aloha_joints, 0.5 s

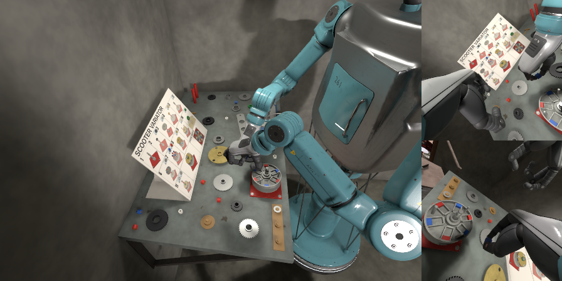R joints 30 16 -50 109 21 -76 7, 422 -16 120, 9 -9 -99, 67 74 0, 2, tips 15 36 124, 15 61 125, 7 45 63. L joints 42 31 -40 117 39 -86 24, 461 118 223, 0 0 -100, -87 50 0, 26, tips 16 -18 107, 16 -75 107, 6 -44 74. Torso joints 428. Base. Camera 538 545 757, 2 -73 -69, -99 9 -12
[0.730, 0.544, -0.706, 2.045, 0.688, -1.506, 0.412, 0.27, 0.016, -0.018, 0.107, 0.016, -0.075, 0.107, 0.006, -0.044, 0.074, 0.526, 0.287, -0.873, 1.898, 0.372, -1.331, 0.117, 0.02, 0.015, 0.036, 0.124, 0.015, 0.061, 0.125, 0.007, 0.045, 0.063, 0.428, 0.000, 0.000, 0.000]

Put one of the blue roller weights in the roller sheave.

[0.730, 0.544, -0.706, 2.044, 0.688, -1.506, 0.412, 0.27, 0.016, -0.018, 0.107, 0.016, -0.075, 0.107, 0.006, -0.044, 0.074, 0.419, 0.135, -0.980, 1.904, 0.039, -1.428, 0.375, 0.01, 0.016, 0.043, 0.122, 0.016, 0.054, 0.123, 0.007, 0.045, 0.063, 0.428, 0.000, 0.000, 0.000]
